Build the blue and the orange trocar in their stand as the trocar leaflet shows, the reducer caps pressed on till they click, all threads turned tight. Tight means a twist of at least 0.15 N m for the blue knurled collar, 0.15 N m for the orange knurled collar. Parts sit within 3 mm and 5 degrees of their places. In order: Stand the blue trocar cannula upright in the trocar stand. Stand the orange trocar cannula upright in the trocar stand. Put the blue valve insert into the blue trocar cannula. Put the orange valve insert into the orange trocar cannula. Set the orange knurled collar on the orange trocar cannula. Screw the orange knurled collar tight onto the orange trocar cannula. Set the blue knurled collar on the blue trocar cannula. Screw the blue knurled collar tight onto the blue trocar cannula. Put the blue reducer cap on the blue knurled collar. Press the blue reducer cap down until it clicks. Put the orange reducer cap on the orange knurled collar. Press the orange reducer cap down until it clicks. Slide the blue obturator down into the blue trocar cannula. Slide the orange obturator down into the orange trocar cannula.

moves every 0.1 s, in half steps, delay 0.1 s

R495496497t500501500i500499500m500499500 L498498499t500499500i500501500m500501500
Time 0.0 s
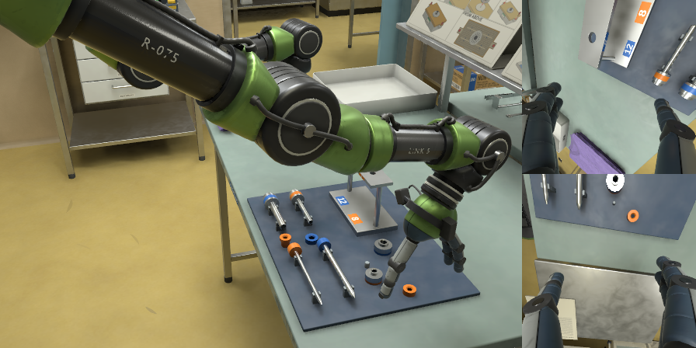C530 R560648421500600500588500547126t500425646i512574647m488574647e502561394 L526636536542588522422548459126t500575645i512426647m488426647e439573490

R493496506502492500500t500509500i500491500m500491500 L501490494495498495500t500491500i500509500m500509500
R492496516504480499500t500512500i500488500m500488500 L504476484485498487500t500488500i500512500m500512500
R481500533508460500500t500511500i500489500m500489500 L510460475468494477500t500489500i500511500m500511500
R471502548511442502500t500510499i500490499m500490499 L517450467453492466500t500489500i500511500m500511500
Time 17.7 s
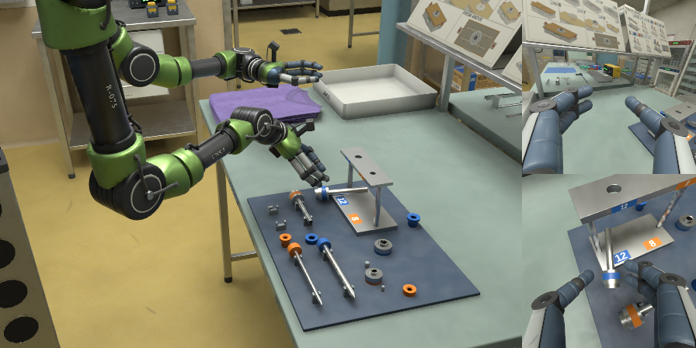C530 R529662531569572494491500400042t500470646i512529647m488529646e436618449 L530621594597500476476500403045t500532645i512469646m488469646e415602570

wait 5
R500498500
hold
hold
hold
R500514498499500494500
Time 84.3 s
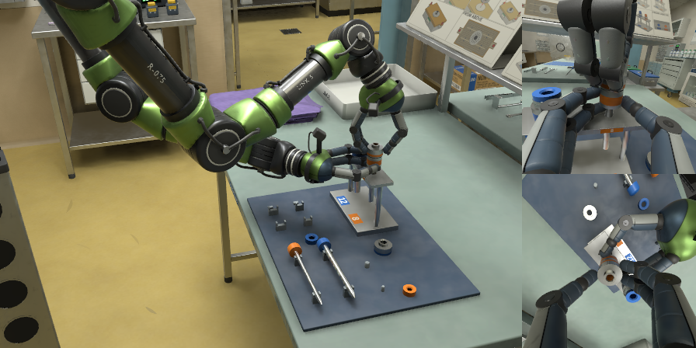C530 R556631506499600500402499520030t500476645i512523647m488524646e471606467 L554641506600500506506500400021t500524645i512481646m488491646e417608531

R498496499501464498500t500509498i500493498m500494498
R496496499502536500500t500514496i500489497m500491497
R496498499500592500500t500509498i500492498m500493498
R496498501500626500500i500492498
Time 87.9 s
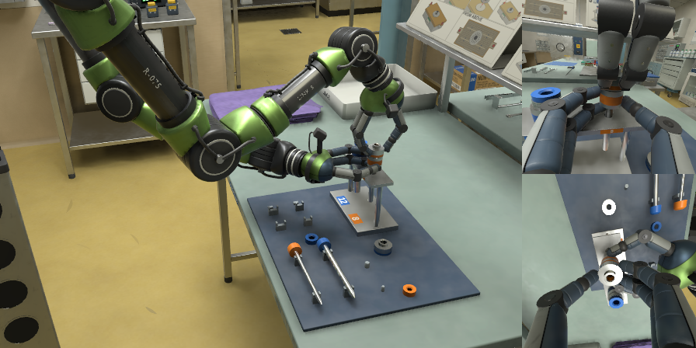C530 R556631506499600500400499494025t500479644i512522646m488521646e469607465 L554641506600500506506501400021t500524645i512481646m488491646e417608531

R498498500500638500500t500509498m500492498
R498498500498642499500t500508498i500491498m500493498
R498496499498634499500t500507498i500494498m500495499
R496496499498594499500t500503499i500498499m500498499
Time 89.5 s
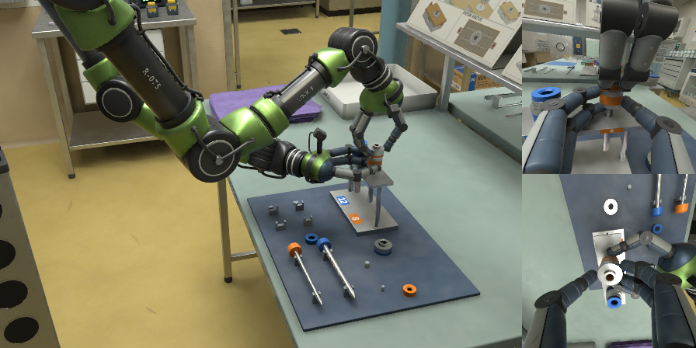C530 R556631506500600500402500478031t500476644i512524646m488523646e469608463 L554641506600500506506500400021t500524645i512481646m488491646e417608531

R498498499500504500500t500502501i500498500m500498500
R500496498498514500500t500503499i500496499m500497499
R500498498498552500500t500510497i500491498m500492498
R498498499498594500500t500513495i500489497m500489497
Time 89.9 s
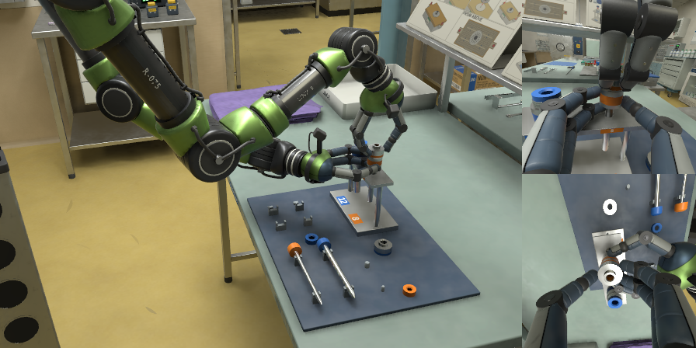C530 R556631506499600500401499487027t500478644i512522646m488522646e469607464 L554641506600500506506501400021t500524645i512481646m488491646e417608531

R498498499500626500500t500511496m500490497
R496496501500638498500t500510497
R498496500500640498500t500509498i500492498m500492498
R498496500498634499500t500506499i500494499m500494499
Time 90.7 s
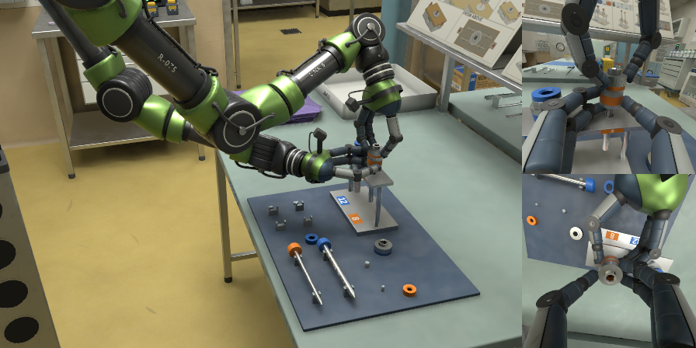C530 R556631505500600500446500584028t500477644i512523646m488522646e478599474 L554641506600500506506500400021t500524645i512481646m488491646e417608531

R496498501500374500500
R496498501500362498500
R498498500500360498500
R498498500501366498500t500497502i500498501m500499501
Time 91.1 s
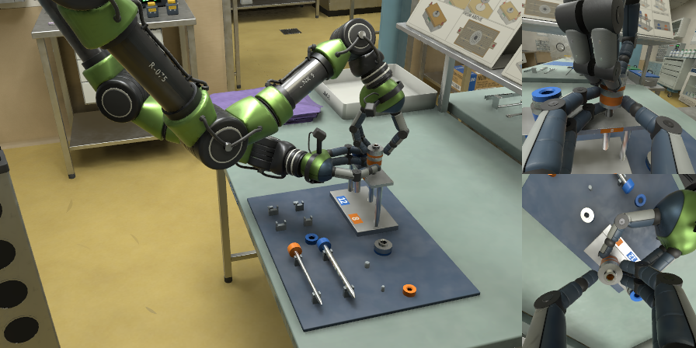C530 R556631506499600500405499530030t500477644i512524646m488523645e472604469 L554641506600500506506501400021t500524645i512481646m488491646e417608531

R500498500501408498500t500503500i500496500m500497500
R498496500501464498500t500512497i500490498m500491498
R498496500500536500500t500519493i500486495m500487496
R496498499500590500500t500514495i500488496m500489496
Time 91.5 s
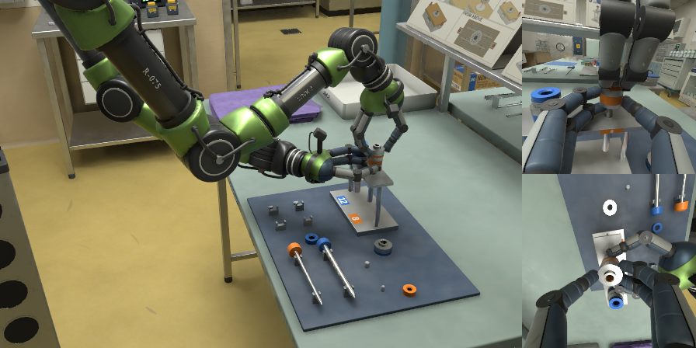C530 R556631506500600500401500487025t500479644i512521646m488521646e469607464 L554641506600500506506501400021t500524645i512481646m488491646e417608531

R496498499500626500500t500512497m500488497
R496498501500638498500t500510497i500490497m500490497
R498496500500642498500t500509498i500491498m500491498
R498496499498634499500t500507498i500494498m500494498
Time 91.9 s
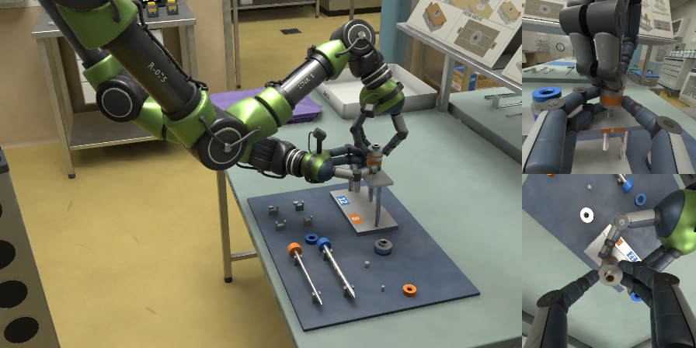C530 R556631506499600501413499550025t500479644i512521646m488521646e472605468 L554641506600500506506500400021t500524645i512481646m488491646e417608531

R498496499498592500500t500502499i500498499m500498499
R498496500498538500500t500499500i500501500m500501500
R498498500500464500500t500498500i500502500m500502500
R498496500500410500500t500499500
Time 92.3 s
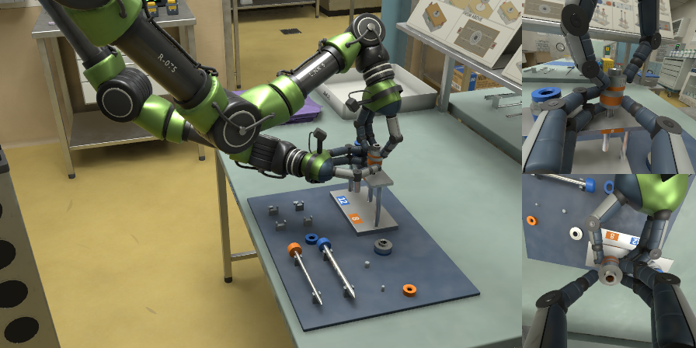C530 R556631506500600500443500582029t500477644i512523646m488523646e477600473 L554641506600500506506500400021t500524645i512481646m488491646e417608531

R496498501500374500500
R496498501500362500500
R498498500501358498500t500501500
R498498500501366498500t500501501i500498500m500498500
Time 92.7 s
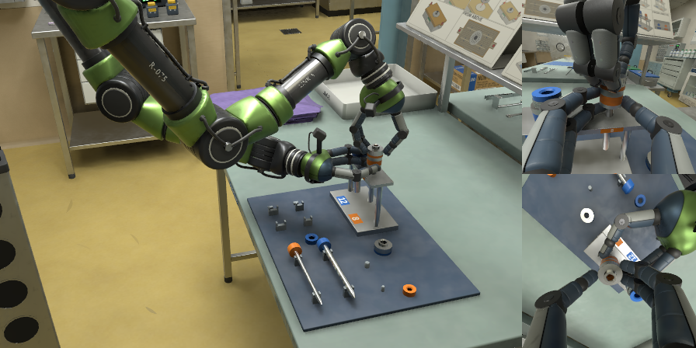C530 R556631506499600500405499530030t500476644i512524646m488523646e472604469 L554641506600500506506501400021t500524645i512481646m488491646e417608531

R500498500501408498500t500503500i500496500m500497500
R498498500500464498500t500509497i500492498m500492498
R498498500500536500500t500513495i500490497m500490497
R496498499500590500500t500510496i500492497m500492497
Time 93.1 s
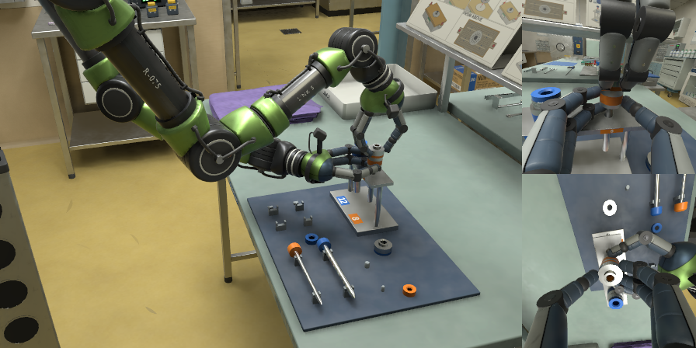C530 R556631506499600500401499487026t500479644i512521646m488522646e469607464 L554641506600500506506501400021t500524645i512481646m488491646e417608531

R496498501500626500500t500509498i500492498m500491498
R496498501500638498500t500508498
R498496500500642498500m500492498
R498496499498634499500t500506499i500495499m500494499
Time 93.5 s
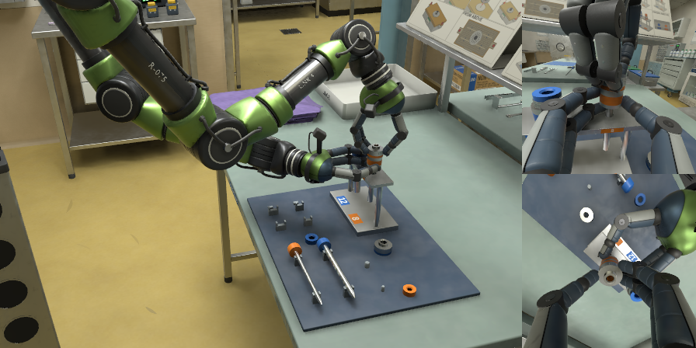C530 R556632506499600501413499549026t500478644i512521646m488521646e472604468 L554641506600500506506500400021t500524645i512481646m488491646e417608531

R498496499498594499500t500502500i500498500m500498500
R498496499498538500500t500499500i500501500m500501500
R496498501498466500500t500499500i500502500m500502500
R498498500500410500500t500499499
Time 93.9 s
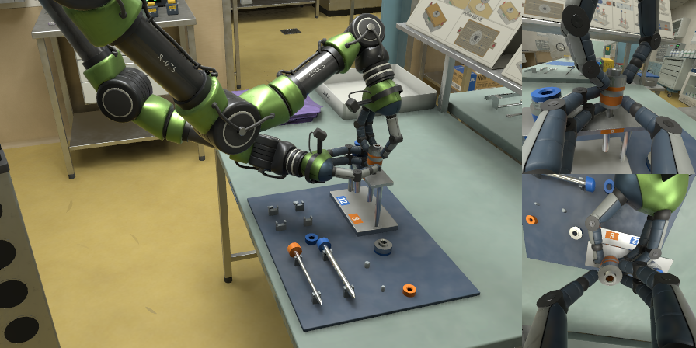C530 R556631506500600501446500584028t500477645i512522646m488523647e477599474 L554641506600500506506500400021t500524645i512481646m488491646e417608531

R496498501500374500500
R498498500500362500500
R498496500500360498500
R498498500501368498500t500501501i500498500m500498500
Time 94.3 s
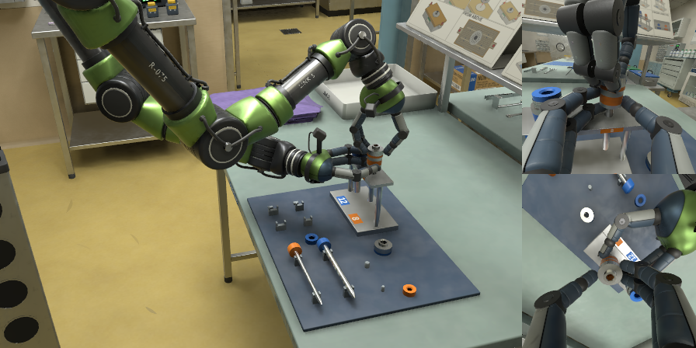C530 R556631506498600500405499530030t500476644i512524646m488524647e472604469 L554641506600500506506500400021t500524645i512481646m488491646e417608531

R498498500501408498500m500497500
R498498500501460498500t500507498i500493498m500492498
R498498500500520498500t500513495i500489496m500488496
R498498499500560500500t500511496i500490497m500491497 Li500510497m500514493
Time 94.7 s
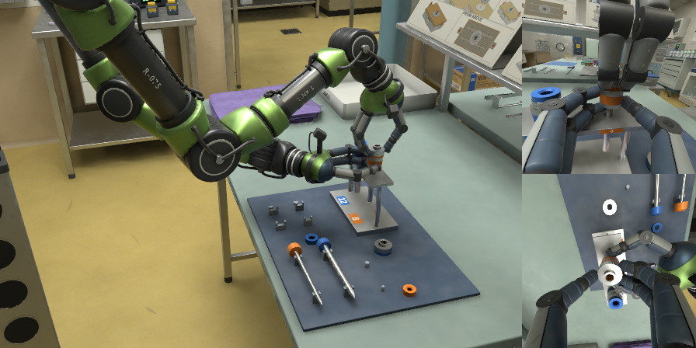C530 R556631506500600500402500482027t500478644i512522646m488521646e469607463 L554641506600500506506501400021t500524645i512481646m488491646e417608531

R498496499500582500500i500491498
R498496499500584498500t500506499i500494499m500494499 Lt500484495i500511496m500515492
R498498499500558498500t500502500i500498500m500498500 Lt500482494i500513496m500516492
R496496501500522498500t500499500i500501500m500501500 Lt500480493i500514495m500517491
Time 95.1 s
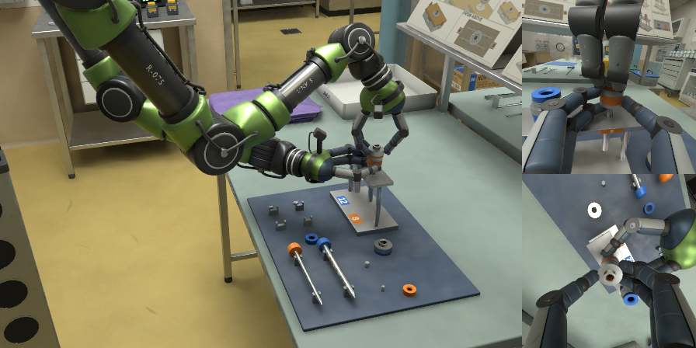C530 R556631506500600500403500525026t500478644i512522646m488521646e470606466 L554641506600500506506501400021t500524645i512481646m488492646e417608531

R496498501500476500500t500499500i500502500m500501500 Lt500481494
R496498501498440500500m500500499 Lt500486496i500510497m500513494
R496498501500418500500
R498496500500414500500t500500499
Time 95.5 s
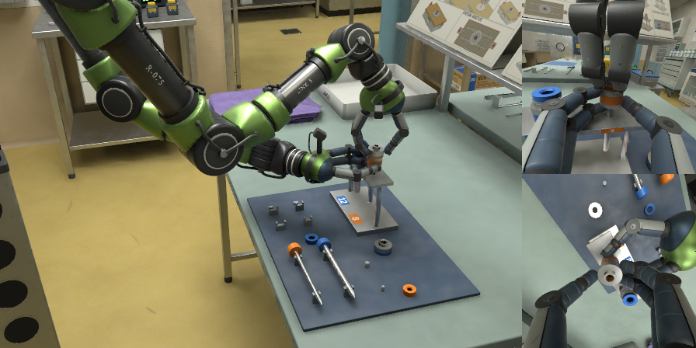C530 R556631506499600500401499512030t500476644i512523646m488523646e470606466 L554641506600500506506501400021t500524645i512481646m488492646e417608531

R498498500500438500500
hold
hold
R496498501501498498500
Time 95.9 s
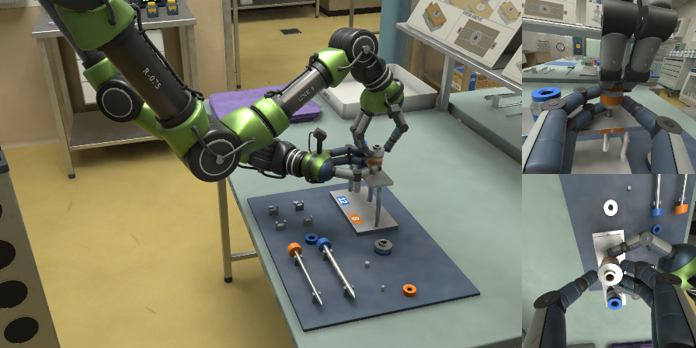C530 R556631506499600499402499478030t500476644i512524646m488522646e469607463 L554641506600500506506501400021t500525645i512481646m488492646e417608531

hold
hold
R498498499500500500500
R498498499500502500500t500501502i500496501m500502501
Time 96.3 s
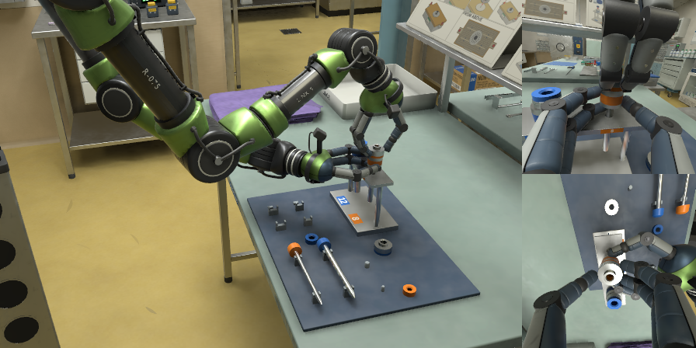C530 R556631506500600500402500478030t500476644i512524646m488522646e469608463 L554641506600500506506501400021t500525645i512481646m488492646e417608531

R498498499500506500500
R498498499500514500500t500502501i500495500
R496498501500524500500t500499500i500499499
R496498501500530500500t500506498i500494498m500495499
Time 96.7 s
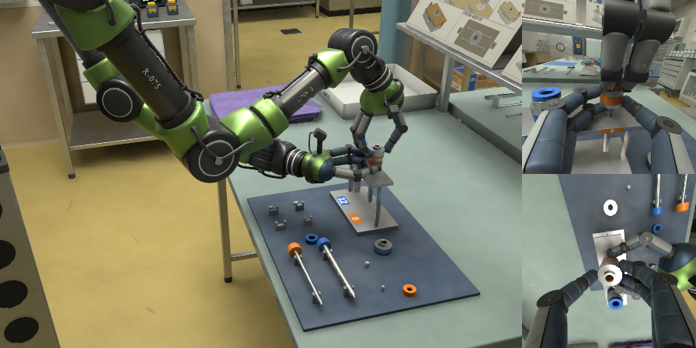C530 R557631506500600500402500482029t500476645i512521647m488524647e469608463 L554641506600500506506501400021t500525645i512481646m488492646e417608531

R496498501500530500500t500512496i500490497m500490497
R496498501500526500500t500516494i500487496m500487496
R496496501500524500500
R496496501500524500500t500515495i500487496m500488497
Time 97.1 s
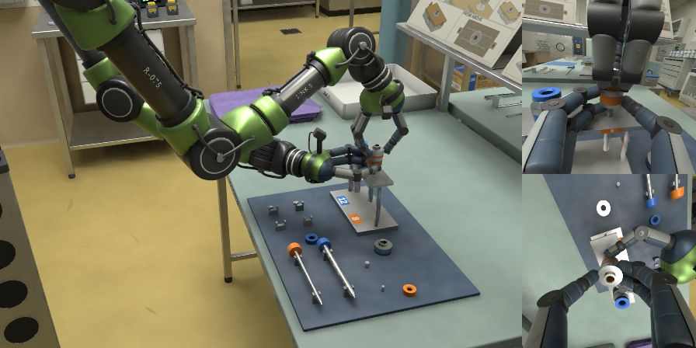C530 R556632505500600500400500499025t500479644i512520646m488522646e469607464 L554641506600500506506500400021t500524645i512481646m488492646e417608531

R496496501500524500500t500516494i500485495m500486496
R496498501500524500500t500518493i500483494m500484495
R496498501500524500500t500519492m500483494
R496498499500522500500
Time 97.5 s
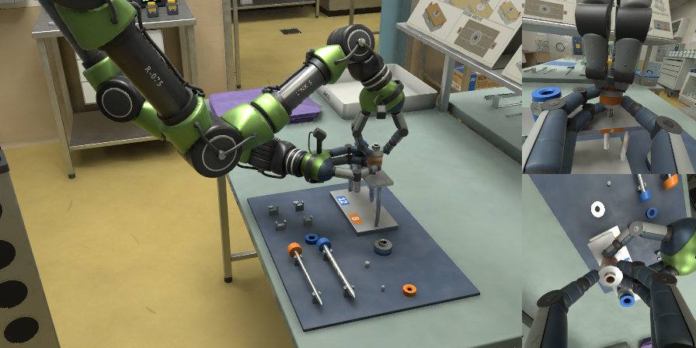C530 R556631506500600500401500513024t500479644i512519646m488521646e470607465 L554641506600500506506500400021t500524645i512481646m488491646e417608531

R498496500500516500500
R496496501500512500500 Lt500484495i500513495m500515492
R498496500500510498500 Lt500482494i500515494m500517491
R498498500500508498500 Lt500480493i500517493m500518490
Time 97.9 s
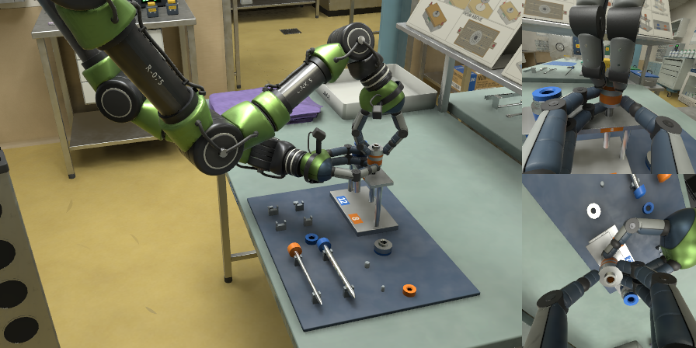C530 R556631505500600501402499522024t500479644i512519646m488521646e470606466 L553641506600500506506500400020t500523645i512481646m488491646e417608531

R498498500500498500500 L498498500500500500500
hold
Lm500518491
L498498500
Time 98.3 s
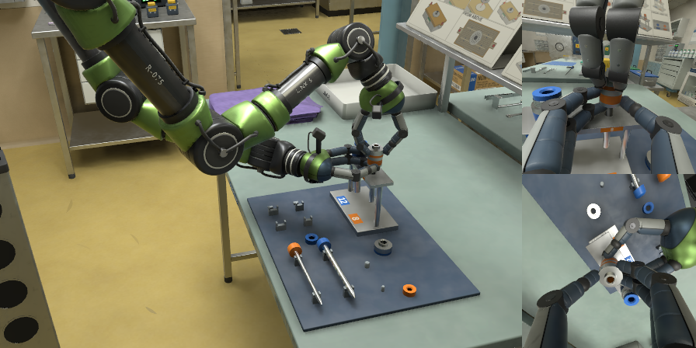C530 R556632505500600500402499522024t500479644i512519646m488521646e470606466 L553641506600500506506500400019t500523645i512481646m488492646e417608531

hold
R496498501500502500500
R496498501500508500500 Lt500486496i500513495m500514493
R496498501500512500500 Lt500488497i500511496m500513494
R496496501500516500500
R496496499500516500500 Lt500486496i500512495m500514493
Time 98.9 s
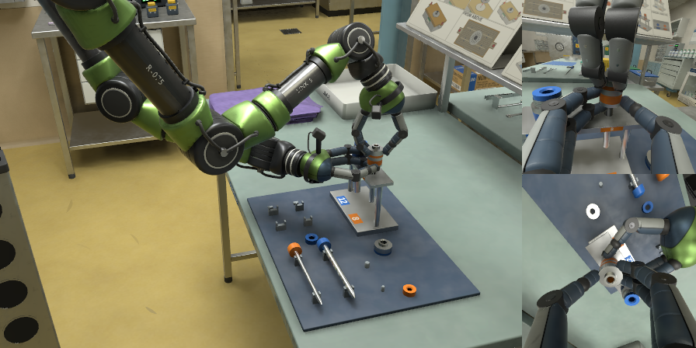C530 R556632505499600501403499525024t500479644i512519646m488521646e470606467 L553641506600500506506500400020t500523645i512481646m488491646e417608531

R496496499500518500500 Lt500483495i500514495m500515493
R496498501500518500500 Lt500481494i500516494m500517492
R496496501500518500500 Lt500481493i500517493m500518491
R496496501500516498500
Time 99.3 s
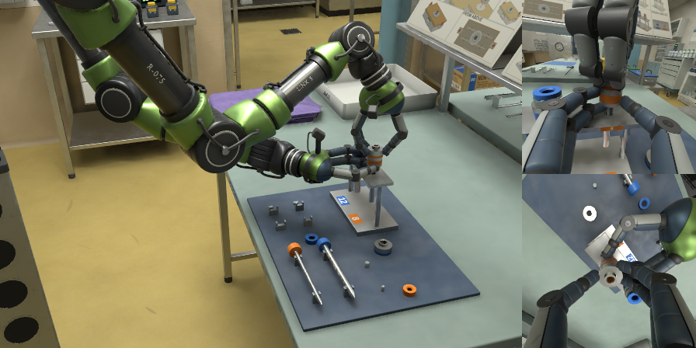C530 R556632505499600501406499533024t500479644i512519646m488521646e471605467 L553641506600500505505500400019t500523645i512481646m488492646e417608531

hold
hold
hold
Lt500487496i500515494m500513494
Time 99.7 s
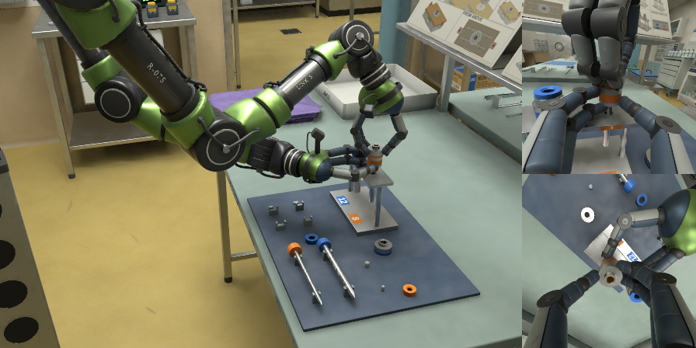C530 R556632505500600500408500540024t500479644i512519646m488521646e471605468 L553641506600500505505500400017t500521644i512481646m488493645e416608531

Lt500491498i500511496m500509496
R496498499500498502500 Lt500495499i500507497m500505498
R498498500500484502500 Lt500498500i500504499m500502500
R498498500500468500500 Lt500498500i500503499m500501500
R498498500500470500500 Lt500499500i500501500
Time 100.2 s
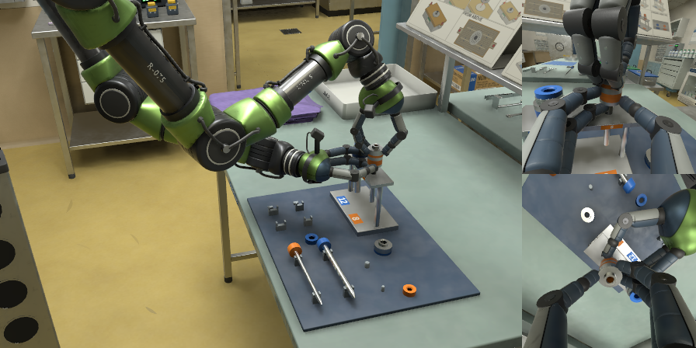C530 R556631505500600501407500538024t500479644i512518646m488521646e471605468 L553641506600500506506500400018t500523645i512481645m488494645e416608531

R496498499500480500500 Lt500499500i500499500m500500499
Lt500501499i500498500m500498500
Lt500502499i500497500m500497500
Lt500503499i500496500m500496500
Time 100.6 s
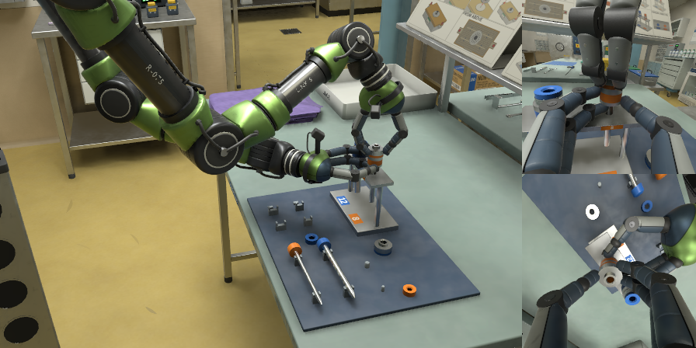C530 R556632505500600500403500525024t500479644i512519646m488521646e470606467 L553641506600500506506500400022t500525645i512479645m488492645e417608531

Rt500514496i500488496m500487495 Lt500508500i500492500m500483501
Rt500512497i500489497m500488496 Lt500509501i500494501m500479501
Lt500504501m500476501
Rt500513496 Lt500499501m500489501
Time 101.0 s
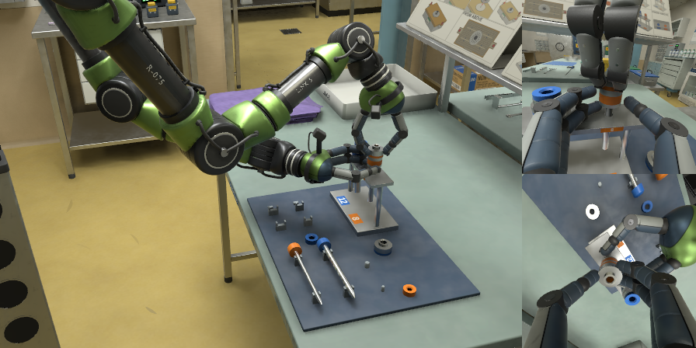C530 R556632505499600500403499525025t500478644i512519646m488521646e470606467 L554641506600500506506500400038t500531645i512473646m488479645e417608531

Lt500497501m500498501
Lt500497500m500504500
Lm500504500
Lm500502500
